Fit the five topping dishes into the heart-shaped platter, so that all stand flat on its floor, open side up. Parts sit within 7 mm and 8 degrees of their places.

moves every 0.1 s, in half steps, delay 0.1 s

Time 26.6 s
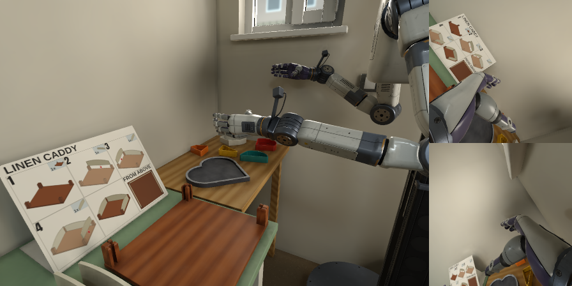C520 R581517547418512444443471577096t515488623i521606624m504606625r487607622l472604602e687561506 L514547446478499598597492522096t515512623i521394624m504394625r487393622l472396602e618552362

hold
B500501503
B500503513
B500506526
B500509538
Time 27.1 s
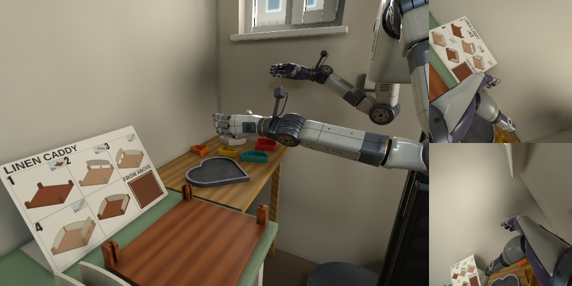C520 R579517545419512442442471576096t515488623i521606624m504606625r487607622l472604602e685561506 L513547442476499597597492524096t515512623i521394624m504394625r487393622l472396602e619552361

B500511549
B501513559
B502515567
B503517573
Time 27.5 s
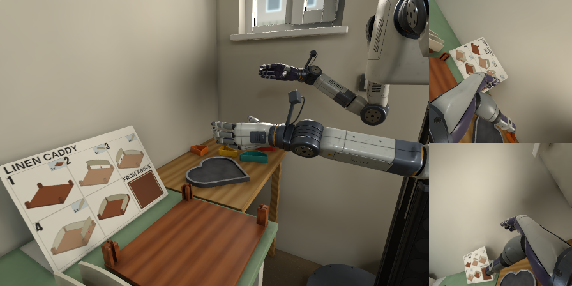C520 R561517527429512430431471566096t515488623i521606624m504606625r487607622l472604602e674561505 L512547415461499592592492539096t515512623i521394624m504394625r487393622l472396602e628552352

B504518577
B504518578
B505518578
B507516575
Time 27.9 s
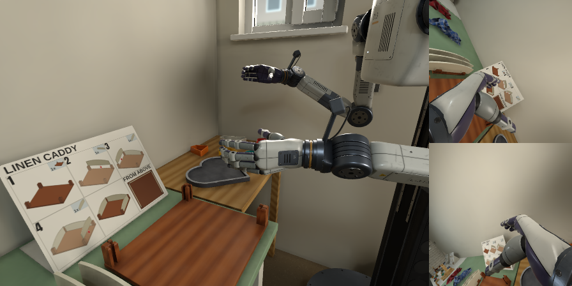C520 R540517496447512416418471548096t515488623i521606624m504606625r487607622l472604602e655561501 L517547376441499581581492558096t515512623i521394624m504394625r487393622l472396602e645552341

B507515570
B506513562
B506510552
B506508543
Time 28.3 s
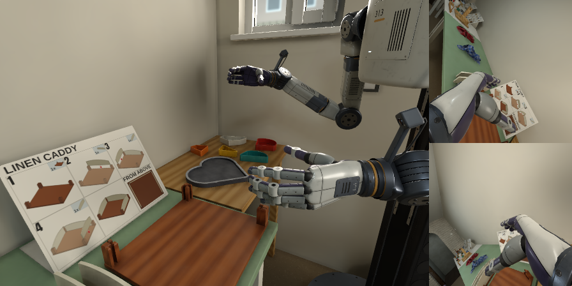C520 R526517466464512407410471531096t515488623i521606624m504606625r487607622l472604602e638561494 L527547345427499568568492573096t515512623i521394624m504394625r487393622l472396602e660552335

B504505531
B502503518
hold
hold
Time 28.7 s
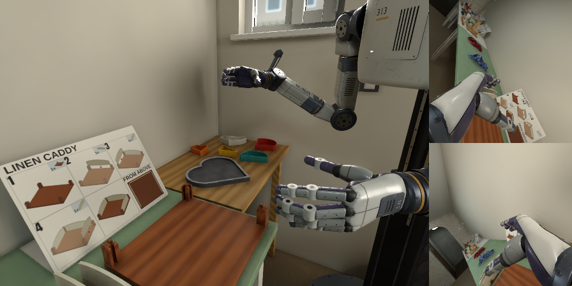C520 R522517454472512405407471524096t515488623i521606624m504606625r487607622l472604602e630561490 L533547333421499562562492578096t515512623i521394624m504394625r487393622l472396602e667552334

hold
hold
hold
hold
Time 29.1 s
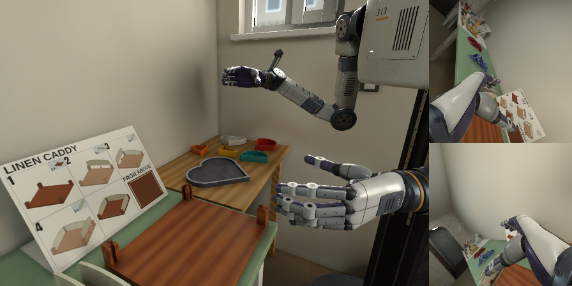C520 R522517455471512405408471524096t515488623i521606624m504606625r487607622l472604602e630561490 L533547334421499562562492578096t515512623i521394624m504394625r487393622l472396602e667552334

hold
hold
hold
R500506500 L500506500e500506500
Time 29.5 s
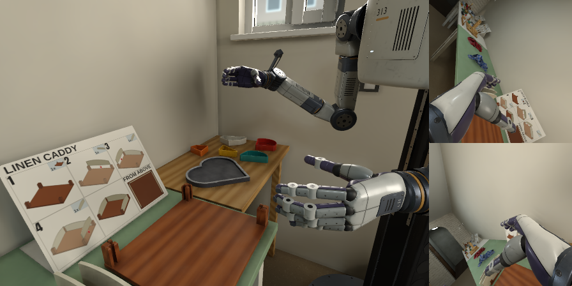C520 R522517455471512405408471524096t515488623i521606624m504606625r487607622l472604602e630561490 L533547334421499562562492578096t515512623i521394624m504394625r487393622l472396602e667552334

R500518500e500518500 L500518500e500518500
R500534500e500534500 L500534500e500534500
R500548500e502544499 L500548500e499542496
R500558500e506546498 L500558500e501540487
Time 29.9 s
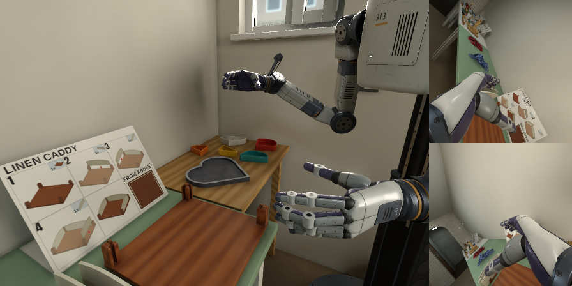C520 R522522455471512405408471524096t515488623i521606624m504606625r487607622l472604602e630564490 L533551334421499562562492578096t515512623i521394624m504394625r487393622l472396602e667556334

R500554500e504544499 L500554500e501540490
R500546500e500544500 L500548500e501542497
R500542500e498544501 L500542500e499546503
R500544500e500544500 L500544500e500544500
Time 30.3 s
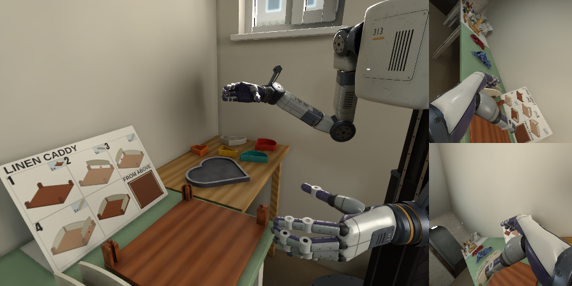C520 R522532455471512405408471524096t515488623i521606624m504606625r487607622l472604602e631573489 L533562334421499562562492578096t515512623i521394624m504394625r487393622l472396602e667564332

R500544500e500544500 L500544500e500544500
R500544500e498544501 L500544500e500544500
R500544500e498546501 L500544500e500546500
R500544500e498546501 L500544500e499548503
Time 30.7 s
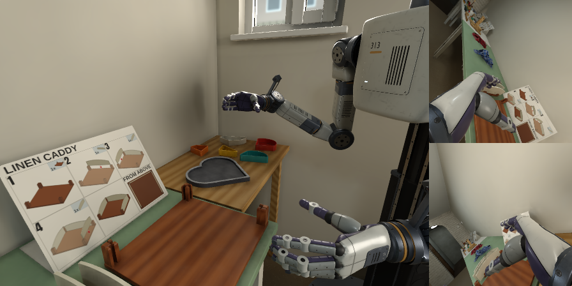C520 R522541455471512405408471524096t515488623i521606624m504606625r487607622l472604602e631582489 L533571334421499562562492578096t515512623i521394624m504394625r487393622l472396602e667573332

R500536500e494546502 L500536500e499552513
R500520500e491534501 L500520500e498540516
Le498520508
hold
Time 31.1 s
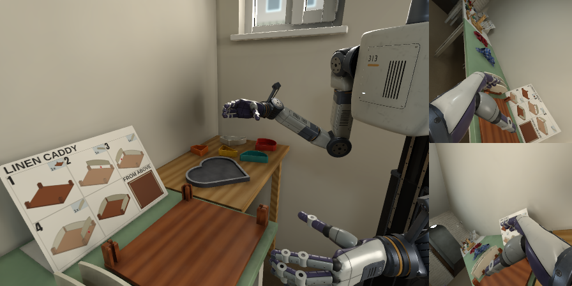C520 R522547455471512405408471524096t515488623i521606624m504606625r487607622l472604602e630591490 L533577334421499562562492578096t515512623i521394624m504394625r487393622l472396602e667582334

hold
hold
hold
R505502511503506498500t500505501i500495501m500494500r500494500l500496502e515494519 L500502500
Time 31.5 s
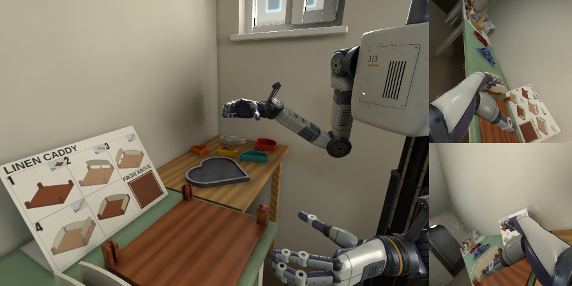C520 R522547455471512405408471524096t515488623i521606624m504606625r487607622l472604602e630591490 L533576334421499562562492578096t515512623i521394624m504394625r487393622l472396602e667582334

R512502526505514497500t500512501i500488501m500488500r500488500l500491505e532488541
R515500555509528492500i500486501m500488500r500488500l500492504e547480557
R511500582513538487500t500513500i500488500m500488500r500488500l500494503e548478552
R496506610515546483500t500512500i500489500m500488500r500488500l501492503e535482535
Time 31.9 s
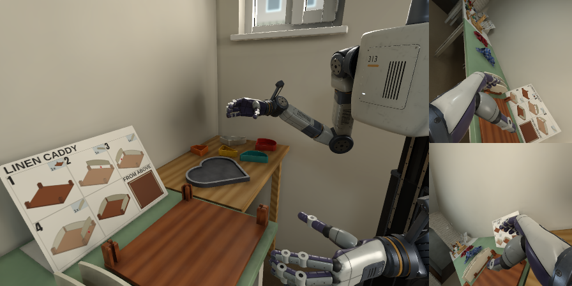C520 R524547462460517410410473535079t515499624i521592626m504595625r488595622l472596606e635589496 L533577334421499562562492578096t515512623i521394624m504394625r487393622l472396602e667582334

R482518629514550481500t500513500i500489500m500488500r500488500l501492502e515496505
R484532635513552480500t500513500i500489500m500488500r500488500l500490502e516498502
R495540638512554478500t500511500i500488500m500488500r500488500l500487500e522496500
R510544635511554476500t500510500i500488500m500488500r500488500l500488500e530490506
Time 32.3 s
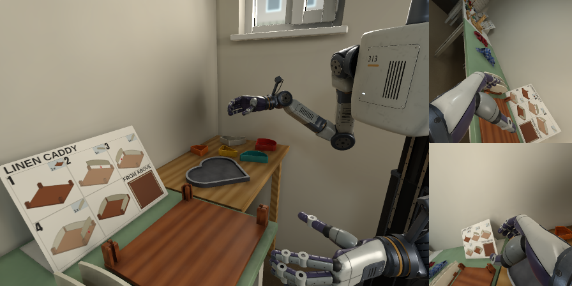C520 R521552488436532430423479561049t515515624i521579626m504580625r488580622l473585609e640587500 L533577334421499562562492578096t515512623i521394624m504394625r487393622l472396602e667582334

R521546630508554476500t500509500i500494500m500489500r500490500l500489500e528492503
R529546624505554475500t500508500i500494500m500495500r500495500l500495500e528490506
R534546617504552473500t500503500m500497500r500497500l500495500e522494500
R540546608502552474500t500499500i500499500l500496500e517494496
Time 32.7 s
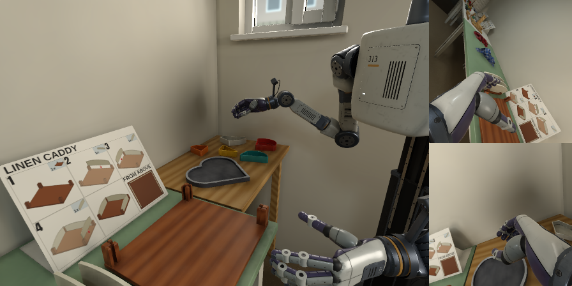C520 R525561515422546458447487584028t515525624i521569626m504568625r488569622l473573609e646585502 L533577334421499562562492578096t515512623i521394624m504394625r487393622l472396602e667582334

R546548599500554474500t500504499i500496499m500497499e513498494
R553548587497554473500t500500499i500499500m500499500e514496500
R560546580495554474500t500505499i500496499m500499499e514492507
R566546571494552476500t500500501i500501500m500501500e515494505
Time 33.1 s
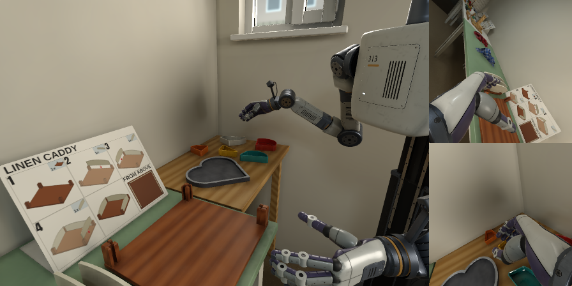C520 R535571537422561489482495598024t515527624i521566625m504566625r488568622l472569609e650583503 L533577334421499562562492578096t515512623i521394624m504394625r487393622l472396602e667582334

R573548564491554475500t500500501e515494505
R583548553486554476500e516492502
R587548546485552477500e520488506
R596548537484552479500e524490501
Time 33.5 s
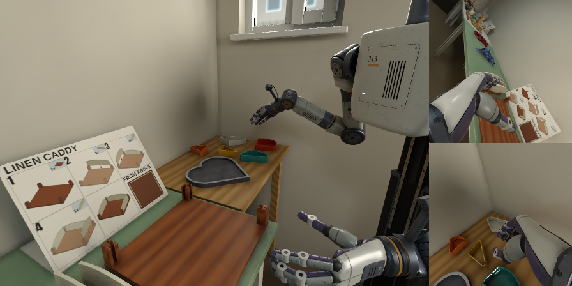C520 R549579548430571508513501599025t515527624i521566625m504567625r488567622l472569609e653581503 L533577334421499562562492578096t515512623i521394624m504394625r487393622l472396602e667582334

R600550532483554478500e527486504
R596550533480554480500e517488508
R585548542479552483500e499498506
R567550561478552485500e471514503
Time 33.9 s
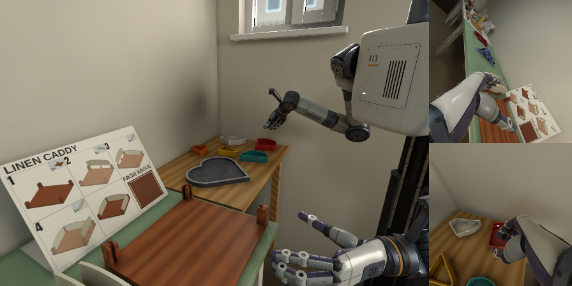C520 R569588556445581522548509588025t515527624i521566625m504567625r488567622l472569609e658579504 L533577334421499562562492578096t515512623i521394624m504394625r487393622l472396602e667582334

R553550577477552487500e441524505
R543548587475552488500
R541548588475550490500
R532546575480540494500
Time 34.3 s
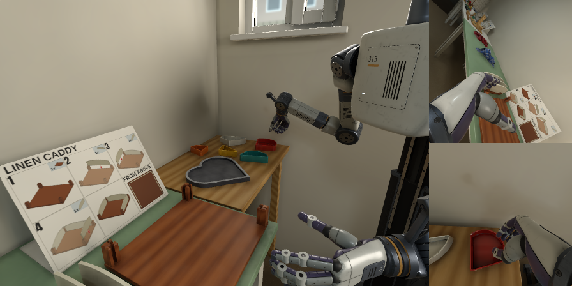C520 R580598571461588525576516563025t515527624i521566625m504567625r488567622l472569609e649582505 L533577334421499562562492578096t515512623i521394624m504394625r487393622l472396602e667582334

R523544554485530495500
R513532527493518497500
R507520510
hold
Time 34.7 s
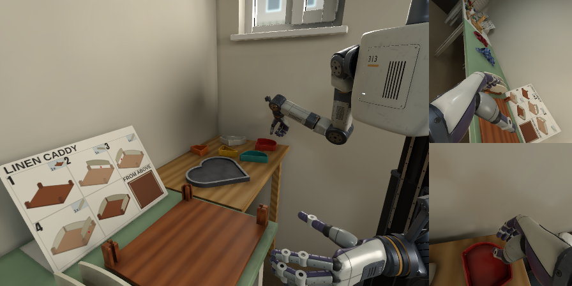C520 R584606581467591524586519547025t515527624i521566625m504567625r488567622l472569609e641583509 L533577334421499562562492578096t515512623i521394624m504394625r487393622l472396602e667582334

R500504500
hold
hold
R500514500
R500528500497500499500e505500497
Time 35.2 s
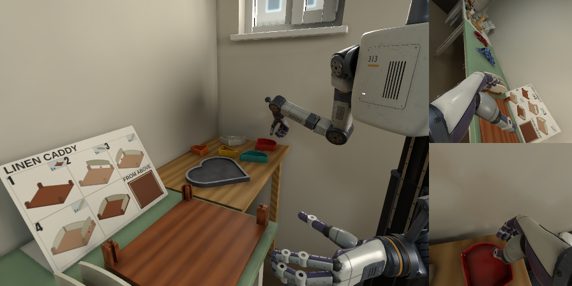C520 R584607581467591524586518547025t515527624i521566625m504567625r488567622l472569609e641584509 L533577334421499562562492578096t515512623i521394624m504394625r487393622l472396602e667582334

R502544499e507502493
R501548502
R502544499
R500530500
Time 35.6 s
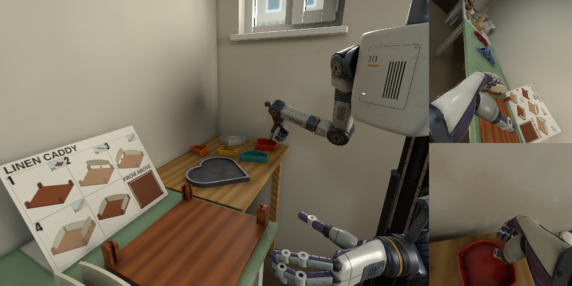C520 R585614581468592523586519547025t515527624i521566625m504567625r488567622l472569609e642584507 L533577334421499562562492578096t515512623i521394624m504394625r487393622l472396602e667583334

R502516499
R500506500
hold
hold
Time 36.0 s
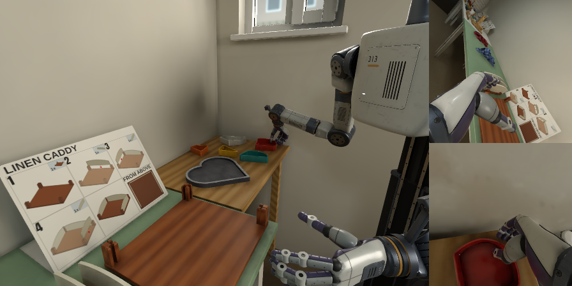C520 R585618581467592523586519547025t515527624i521566625m504567625r488567622l472569609e642585506 L533577334421499562562492578096t515512623i521394624m504394625r487393622l472396602e667583334

hold
Rt500505500i500496500m500496500r500495500l500495500
hold
Rt500505500i500496500m500496500r500495500l500495500
Rt500505500i500496500m500496500r500495500l500494500
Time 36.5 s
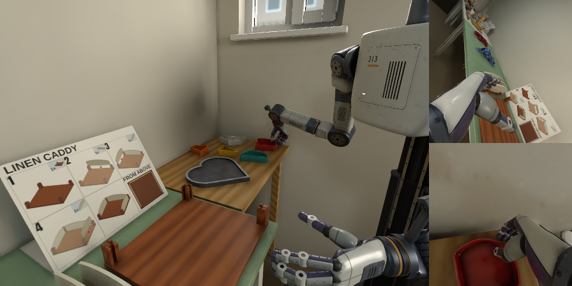C520 R585618581467592523586519547017t515531625i521563625m504564625r488563622l472565609e641585506 L533577334421499562562492578096t515512623i521394624m504394625r487393622l472396602e667583334

Rt500505500i500496500m500496500r500495500l500495500
Rt500505500i500495500m500496500r500494500l500494500
Rt500505500i500495500m500496500r500494500l500494500
Rt500505500i500495500m500496500r500494500l500494500
